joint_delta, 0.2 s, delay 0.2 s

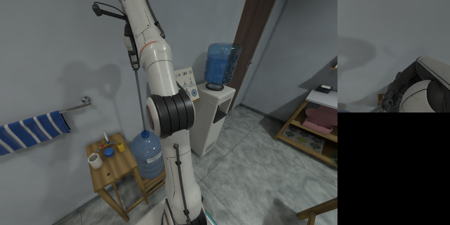R joints 14 15 40 -39 107 -28, 620 -135 545, 0 0 -100, 93 -37 0, 5, tips 22 52 177, 34 82 178, 9 76 178, -15 61 79, -31 59 72. Torso joints 396. Base. Camera 11 103 698, 64 -48 -60, -60 -80 0

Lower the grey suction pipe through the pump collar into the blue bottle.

R495491514500494508495t502510497i498490497m500500500r500500499l501499501 B500500500
